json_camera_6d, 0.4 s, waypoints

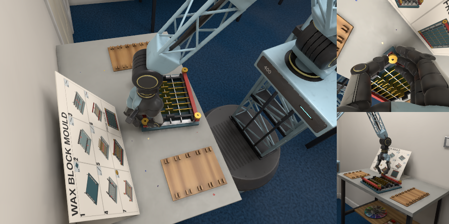R -85 28 836, -11 51 86, -84 -51 19, 21, tips 0 -23 176, 30 16 177, 0 21 178, -30 17 177. Camera 1610, 11 -50 -86
{"arm": {"position": [-0.085, 0.028, 0.836], "rotation": [-0.536, 0.695, -0.479, -0.837, -0.511, 0.195], "gripper": 0.021, "thumb": [0.000, -0.023, 0.176], "index": [0.030, 0.016, 0.177], "middle": [0.000, 0.021, 0.178], "ring": [-0.030, 0.017, 0.177]}}

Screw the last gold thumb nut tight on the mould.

{"arm": {"position": [-0.089, 0.029, 0.836], "rotation": [-0.980, 0.087, -0.180, -0.165, -0.861, 0.481], "gripper": 0.005, "thumb": [0.000, -0.015, 0.173], "index": [0.030, 0.017, 0.177], "middle": [0.000, 0.018, 0.177], "ring": [-0.030, 0.018, 0.177]}}
